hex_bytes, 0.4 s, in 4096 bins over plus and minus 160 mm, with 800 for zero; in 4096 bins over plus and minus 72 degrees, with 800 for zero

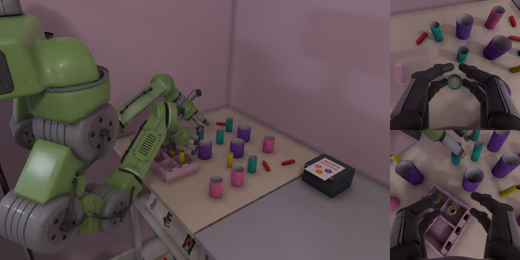R -36 565 934, 20 76 61, 95 0 -31, 61, tips 18 -39 147, 18 38 146, -18 39 147, -18 -38 147. L 35 568 1102, 60 77 22, 34 0 -94, 7, tips 18 14 143, 18 -10 142, -18 -21 146, -18 21 146. Base. Camera 654, 0 47 88, 100 -1 0

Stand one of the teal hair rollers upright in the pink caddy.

6FAB6059E75B8048C88328008008008008008008008008008008008007D094C47A800800800C8A800800800800800800800800800800800800800800800
